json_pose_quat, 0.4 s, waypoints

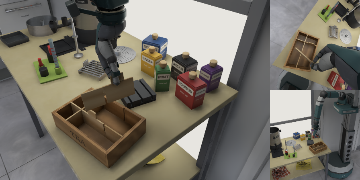R 433 198 167, -60 4 -80, 79 -6 -61, 0, tips 15 43 123, 19 53 108, 6 44 68. Camera 37 368 473, 68 -39 -62, -50 -87 -1
{"arm": {"position": [0.433, 0.198, 0.167], "rotation": [0.233, -0.693, -0.646, 0.219], "gripper": 0.000, "thumb": [0.015, 0.043, 0.123], "index": [0.019, 0.053, 0.108], "middle": [0.006, 0.044, 0.068]}}

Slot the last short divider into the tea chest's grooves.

{"arm": {"position": [0.428, 0.216, 0.151], "rotation": [0.194, -0.564, -0.759, 0.260], "thumb": [0.018, 0.057, 0.117], "index": [0.020, 0.049, 0.107]}}
